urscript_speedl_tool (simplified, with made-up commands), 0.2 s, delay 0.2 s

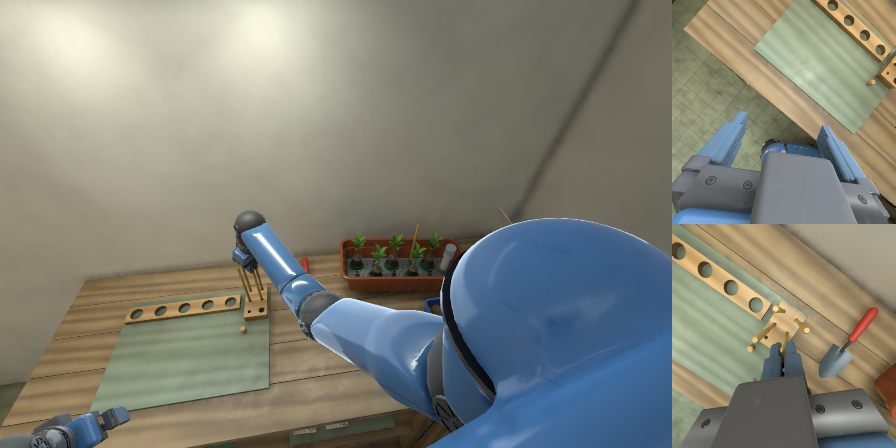R -268 728 579, -21 97 15, 59 0 80, 8. L -446 644 122, -26 91 33, 78 0 62, 94. Base. Camera 956, 0 68 73, 100 0 0

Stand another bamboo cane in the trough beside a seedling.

right: speedl(in_tool([0.036, 0.025, -0.176, -0.02, 0.01, 0.06]), a=5)
right: rq_move(255)
left: speedl(in_tool([0.000, 0.000, 0.000, 0.00, 0.00, 0.00]), a=5)
left: rq_move(0)
set_base([0.000, 0.000, 0.00])
